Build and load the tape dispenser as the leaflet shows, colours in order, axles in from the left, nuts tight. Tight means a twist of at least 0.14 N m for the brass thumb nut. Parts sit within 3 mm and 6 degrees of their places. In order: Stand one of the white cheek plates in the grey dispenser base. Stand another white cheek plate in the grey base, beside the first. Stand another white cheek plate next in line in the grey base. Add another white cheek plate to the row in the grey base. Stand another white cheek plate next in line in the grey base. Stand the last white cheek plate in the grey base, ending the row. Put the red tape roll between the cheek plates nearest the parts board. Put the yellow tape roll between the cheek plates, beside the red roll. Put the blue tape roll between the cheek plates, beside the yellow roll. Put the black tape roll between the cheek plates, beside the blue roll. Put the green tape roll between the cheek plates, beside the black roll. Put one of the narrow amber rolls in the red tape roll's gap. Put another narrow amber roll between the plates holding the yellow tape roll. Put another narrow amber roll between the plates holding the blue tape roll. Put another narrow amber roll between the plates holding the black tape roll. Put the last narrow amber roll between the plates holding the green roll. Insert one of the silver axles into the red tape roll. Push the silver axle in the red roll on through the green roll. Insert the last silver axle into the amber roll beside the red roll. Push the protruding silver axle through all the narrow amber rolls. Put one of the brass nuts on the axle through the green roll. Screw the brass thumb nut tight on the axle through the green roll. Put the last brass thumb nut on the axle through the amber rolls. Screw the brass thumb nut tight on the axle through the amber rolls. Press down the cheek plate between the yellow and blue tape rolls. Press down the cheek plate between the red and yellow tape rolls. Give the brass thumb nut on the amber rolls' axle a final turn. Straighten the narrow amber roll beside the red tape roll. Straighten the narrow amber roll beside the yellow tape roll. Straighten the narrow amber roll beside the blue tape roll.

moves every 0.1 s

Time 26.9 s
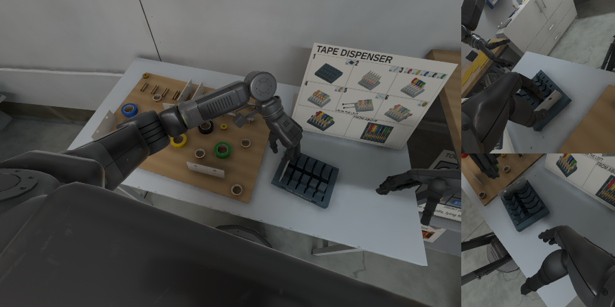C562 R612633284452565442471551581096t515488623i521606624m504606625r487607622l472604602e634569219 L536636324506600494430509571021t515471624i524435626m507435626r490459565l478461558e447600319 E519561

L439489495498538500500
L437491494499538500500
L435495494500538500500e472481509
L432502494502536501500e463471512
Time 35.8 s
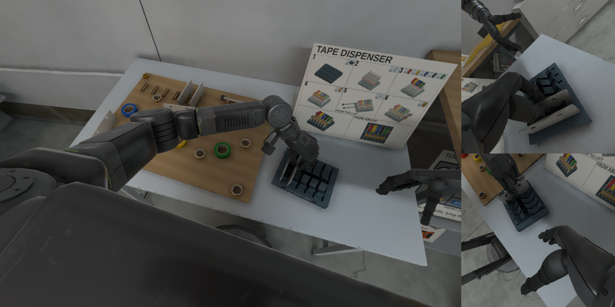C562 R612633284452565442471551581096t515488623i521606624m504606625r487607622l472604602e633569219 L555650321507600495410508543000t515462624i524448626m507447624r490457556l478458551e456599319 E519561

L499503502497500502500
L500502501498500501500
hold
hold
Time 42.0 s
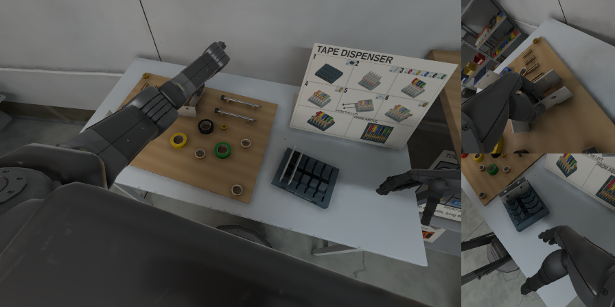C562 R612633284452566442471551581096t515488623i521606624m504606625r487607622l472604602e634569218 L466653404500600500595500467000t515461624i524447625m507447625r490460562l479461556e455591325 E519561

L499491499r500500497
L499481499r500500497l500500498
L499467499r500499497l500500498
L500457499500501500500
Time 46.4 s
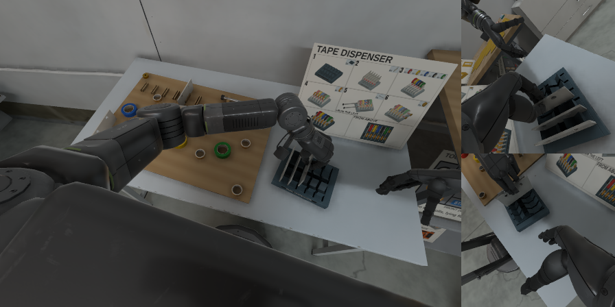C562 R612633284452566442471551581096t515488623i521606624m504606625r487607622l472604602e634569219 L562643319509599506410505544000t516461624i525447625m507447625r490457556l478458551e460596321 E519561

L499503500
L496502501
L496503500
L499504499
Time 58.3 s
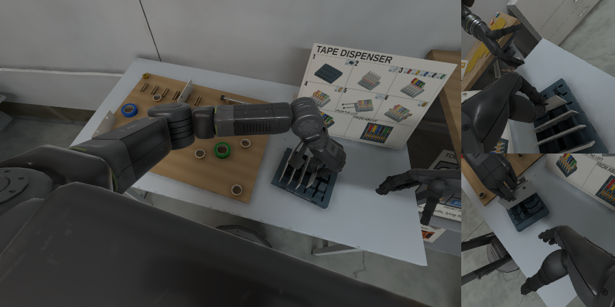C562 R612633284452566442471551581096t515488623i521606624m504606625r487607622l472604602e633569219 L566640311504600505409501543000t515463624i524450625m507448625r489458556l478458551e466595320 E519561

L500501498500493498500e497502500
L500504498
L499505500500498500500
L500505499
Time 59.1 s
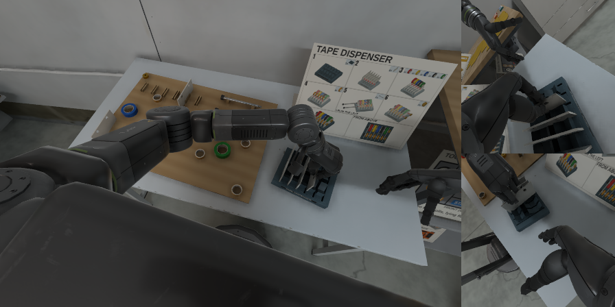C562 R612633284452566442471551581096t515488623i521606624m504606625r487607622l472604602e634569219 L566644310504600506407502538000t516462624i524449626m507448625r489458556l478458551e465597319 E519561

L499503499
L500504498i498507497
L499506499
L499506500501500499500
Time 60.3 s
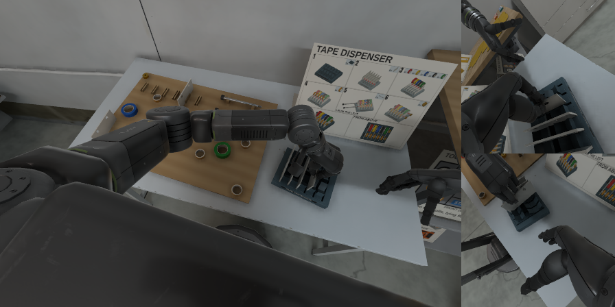C562 R612633284452565442471551581096t515488623i521606624m504606625r487607622l472604602e633569219 L567643310505600507407502538000t516462624i525449626m507447625r489458556l478458551e465597319 E519561

L499483499
L499488499
L499493500
hold
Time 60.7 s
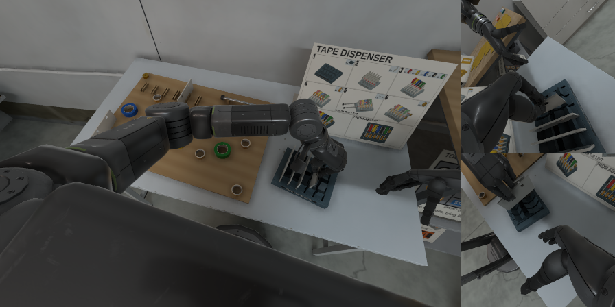C562 R612633284452566442471551581096t515488623i521606624m504606625r487607622l472604602e634569219 L567639310505600507407502538000t516462624i525449626m507447625r489458556l478458551e465595321 E519561

hold
hold
L498503500497504501500
L498506501494507502500
L499507501495506501500
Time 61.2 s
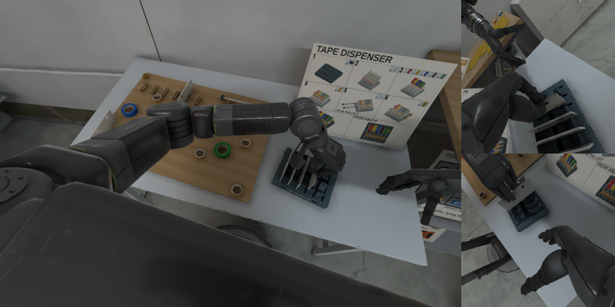C562 R612633284452566442471551581096t515488623i521606624m504606625r487607622l472604602e634569219 L566640310503600502409502542000t516462624i525449626m507447625r489458556l478458551e466595320 E519561

L499507500
L500506499
L500504499
L498503499
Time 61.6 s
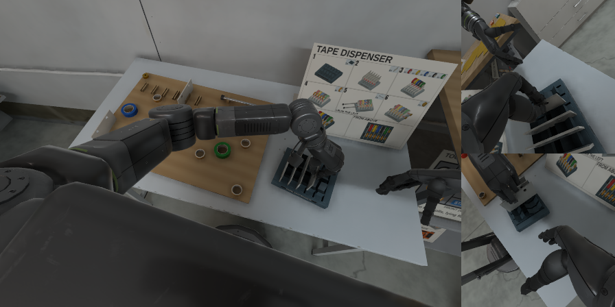C562 R612633284452566442471551581096t515488623i521606624m504606625r487607622l472604602e634569219 L567643310503600500410503544000t516462624i525449626m507447625r489458556l478458551e467596319 E519561

L496503500
L497503500
L499503499i498505498
L500504499
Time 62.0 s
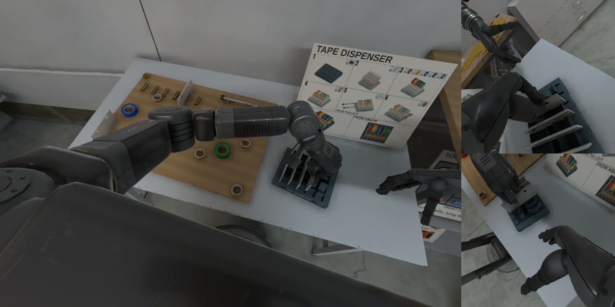C562 R612633284452566442471551581096t515488623i521606624m504606625r487607622l472604602e634569219 L566645310503600500410503544000t516462624i525449626m507448625r489458556l478458551e467597319 E519561

L500505499
hold
hold
hold
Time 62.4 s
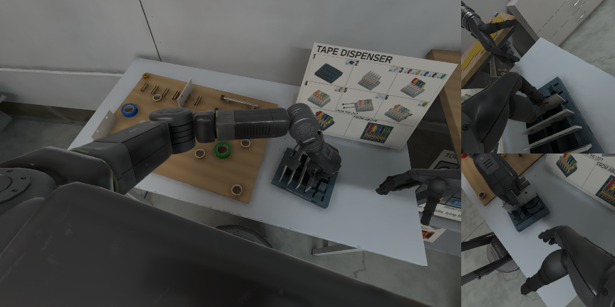C562 R612633284452566442471551581096t515488623i521606624m504606625r487607622l472604602e633569219 L566647310503600500410503544000t516462624i524449626m507448625r489458556l478458551e467597319 E519561

L498499499502500497500
L498500499503500495500
L498501499502500496500
L499501499502500499500
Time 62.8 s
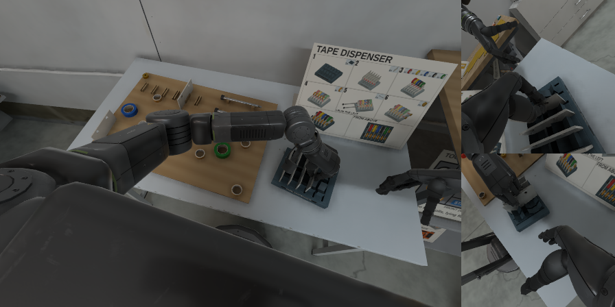C562 R612633284452566442471551581096t515488623i521606624m504606625r487607622l472604602e634569219 L566647310508600503411506544000t516462624i524449626m507448625r489458556l478458551e464598318 E519561

L500501498503500502500
L502501498503500505500
L502500499503500506500
L502500499503500506500
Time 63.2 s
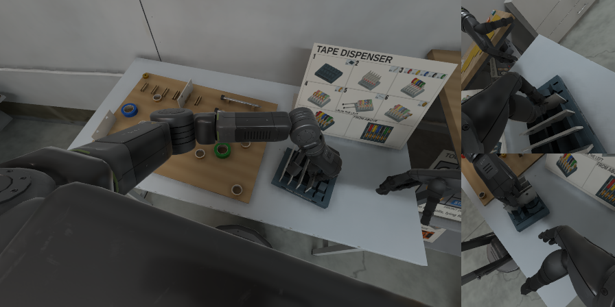C562 R612633284452566442471551581096t515488623i521606624m504606625r487607622l472604602e634569219 L567648310502600507410499544000t516462624i524449626m507447625r489458556l478458551e468597318 E519561

L501500498503500505500
L501501499503500504500
L500500498502500504500
L499500498501500502500
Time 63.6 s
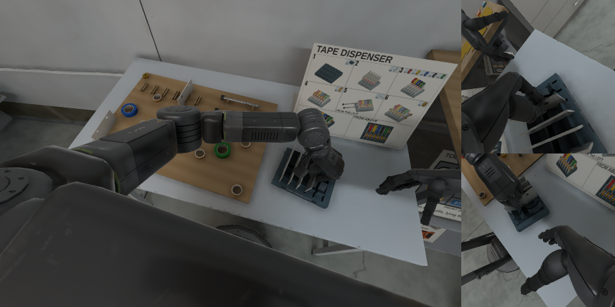C562 R612633284452566442471551581096t515488623i521606624m504606625r487607622l472604602e634569219 L567648310495599511411491544000t516462624i524449626m507448625r489458556l478458551e472595318 E519561

L496500498499500496500
L493501498496500491500
L492501498495500491500
L494500499496500494500
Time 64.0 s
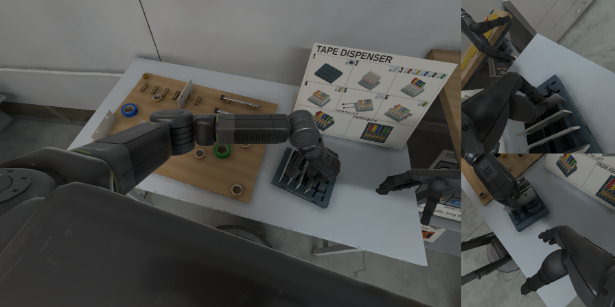C562 R612633284452566442471551581096t515488623i521606624m504606625r487607622l472604602e633569219 L566649309504600507410500544000t516462624i524449626m507448625r489458556l478458551e466598318 E519561

L497500500494500499500
L500501503492500502500
L502502503493500503500
L501503502496500503500
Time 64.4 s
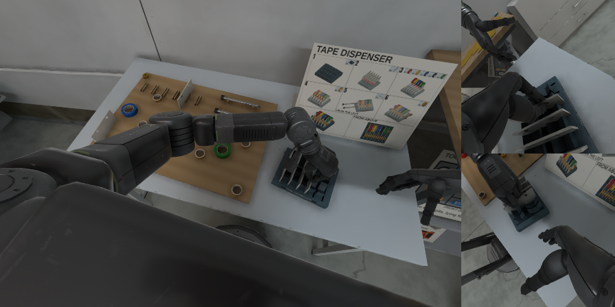C562 R612633284452566442471551581096t515488623i521606624m504606625r487607622l472604602e633569219 L566650309503600497410504544000t516462624i524449626m507448625r489458556l478458551e467599317 E519561

L500502501497500502500
L499501502
L499500501499500500500
hold
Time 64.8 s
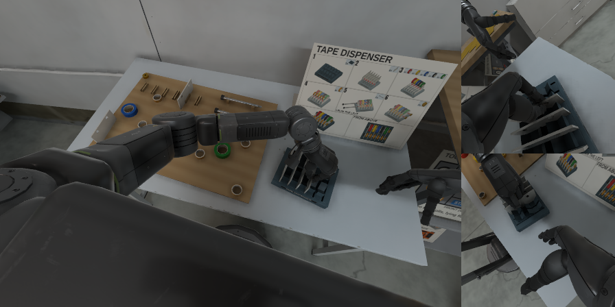C562 R612633284452566442471551581096t515488623i521606624m504606625r487607622l472604602e634569219 L566651310501600494410503544000t516462624i524449626m507448625r489458556l478458551e468599317 E519561

hold
L499501499t502486495i499503499m499505498
L499503499t501495499i500501500m500502500
L499503499t500501500i500499500m500499500
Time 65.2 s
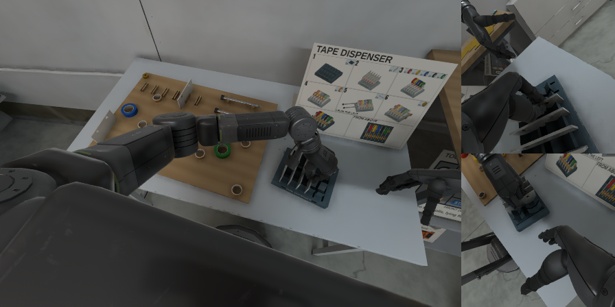C562 R612633284452566442471551581096t515488623i521606624m504606625r487607622l472604602e634569219 L566652310501600494410503544000t515463625i524449626m506448625r489458556l478458551e468599317 E519561

Lt500501500
Lt500501500i500498501m500497500
L498500500t501501499i500496501m500496500
L498496500t501504499i500492500m500492500r500501501l500501501
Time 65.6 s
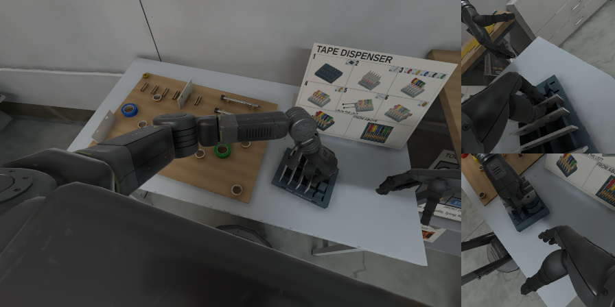C562 R612633284452566442471551581096t515488623i521606624m504606625r487607622l472604602e634569219 L566652310501600494410503544003t515465625i524448626m506447624r489458556l478458551e468599317 E519561

L499490500t500510499i500486500m500486501r501503503l500501504
L499484500t500507500i500486501m500489501r500502506l500501503
L498480501500499500500t499502501i500493500m500495501r500501505l501502503e499490508
L493475505500495500500t500499500r500500503l501502503
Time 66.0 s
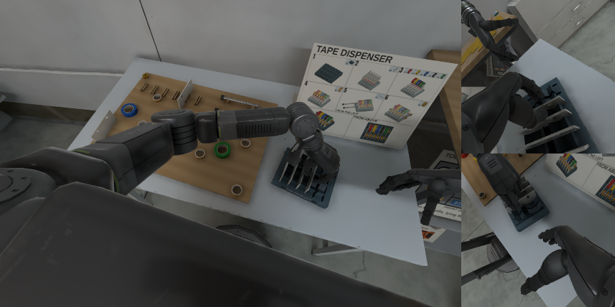C562 R612633284452566442471551581096t515488623i521606624m504606625r487607622l472604602e633569219 L566647310501600494410503544024t515473624i524434627m506434625r490460561l478460555e468597319 E519561

L486472511500489500500i500501499m500501500r500500502l501501503
L473480521500479501500r500500502
L463490530499470501500r500500502l501500502
L456497535499465501500r500500502
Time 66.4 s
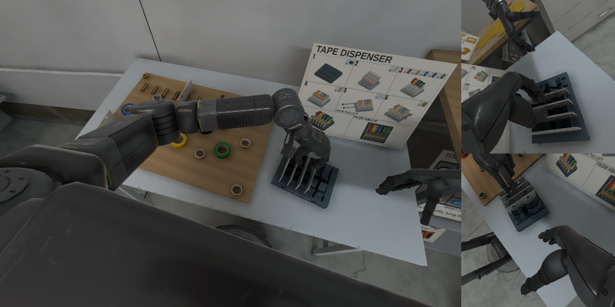C562 R612633284452565442471551581096t515488623i521606624m504606625r487607622l472604602e633569219 L556639319501600495401502517022t515472624i524435626m506435625r490460564l479461558e454595322 E519561

L455499536500463501500r500500502
L455499537500463501500l500499501
L455499538500463501500
L455499537500463501500
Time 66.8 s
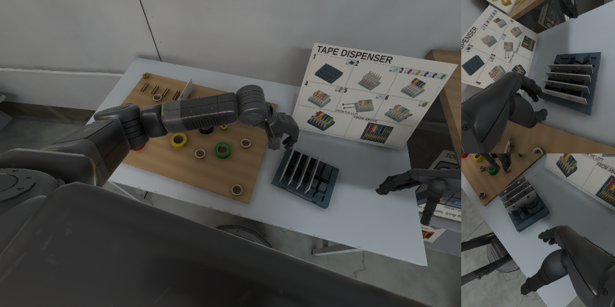C562 R612633284452566442471551581096t515488623i521606624m504606625r487607622l472604602e634569219 L538639335503600495407501465022t515472624i524435626m506435625r490460566l479461559e436597320 E519561

L455500537500462502500
L455500538499462502500
L455500538500463501500
L455500537500463501500
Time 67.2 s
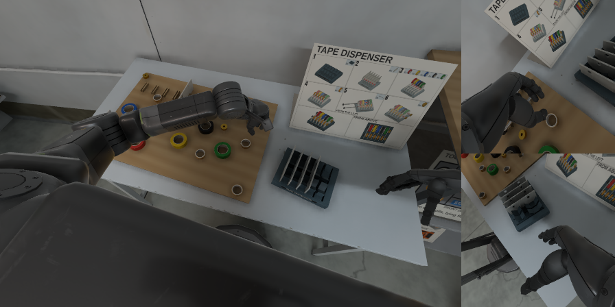C562 R612633284452566442471551581096t515488623i521606624m504606625r487607622l472604602e634569219 L520639351504600497438500421022t515472624i524435626m506435625r490460566l479461560e426599315 E519561

L455500537500462502500e491500496
L455500538500462502500
L455499539500463502500
L455500538499463501500
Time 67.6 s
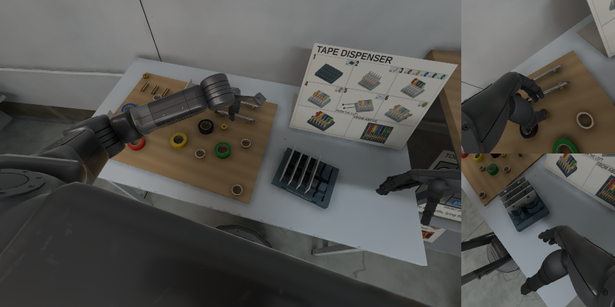C562 R612633284452566442471551581096t515488623i521606624m504606625r487607622l472604602e634569219 L501639367504600499488499401022t515472624i524435626m506435625r490460566l479461560e423599314 E519561

L455500537499463501500
L455501537500463502500e509497507
L455500538500462502500
L456499537500462502500
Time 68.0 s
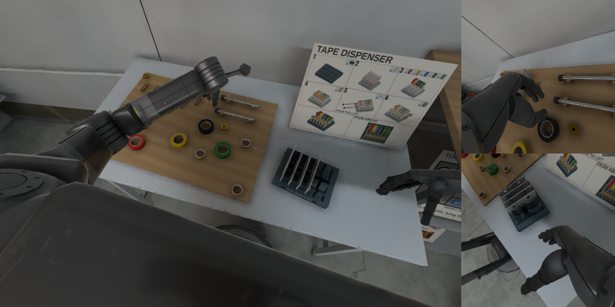C562 R612633284452566442471551581096t515488623i521606624m504606625r487607622l472604602e634569219 L483638383503600500540499409022t515472624i524435626m506435625r490460566l479461560e425598316 E519561

L456500537499462501500
L457500538499463501500
L457500537499464502500
L460503534500467502500
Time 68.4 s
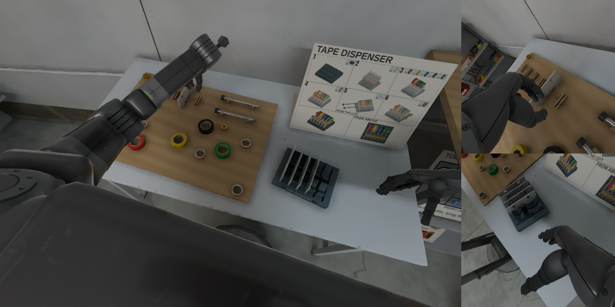C562 R612633284452566442471551581096t515488623i521606624m504606625r487607622l472604602e634569219 L464639399501600500582499442022t515472624i524435626m506435625r490460566l479461560e435594321 E519561

L466508528500471501500
L479512516500482501500
L491512507500492501500
L497509501
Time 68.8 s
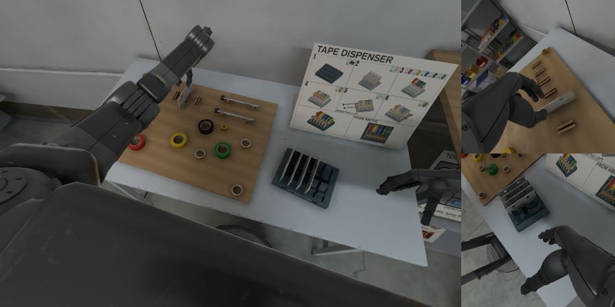C562 R612633284452566442472551581096t515488623i521606624m504606625r487607622l472604602e634569218 L454643407500600500595500468022t515472624i524435626m506435625r490460566l479461560e445588326 E519561

hold
L499500499
hold
hold
hold
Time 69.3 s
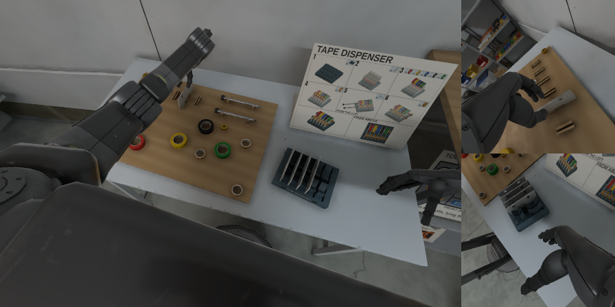C562 R612633284452566442471551581096t515488623i521606624m504606625r487607622l472604602e634569218 L454644407500600500595500468022t515472624i524435626m506435625r490460566l479461560e446588326 E519561

L499509501500499499500t500496501i500507500m500505500
L498519503
L498521502t500496500i500507499m500505500
L498516501501501500500t500494500i500507500m500505500
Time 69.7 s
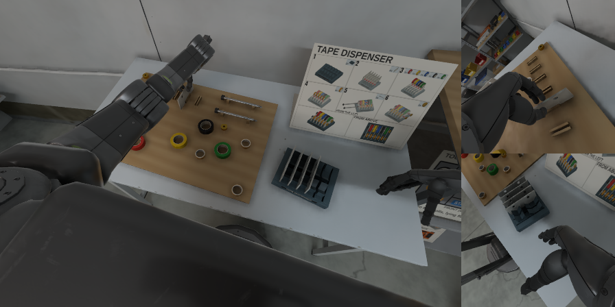C562 R612633284452566442471551581096t515488623i521606624m504606625r487607622l472604602e634569218 L454651408500600500595500469011t516467625i524442625m506440625r490460566l479461560e450588327 E519561

L499509500t499494500i500506500m500505500
Li499506500m500505500
Lt500494500m500506500
Lt500499499i499502499m500505500
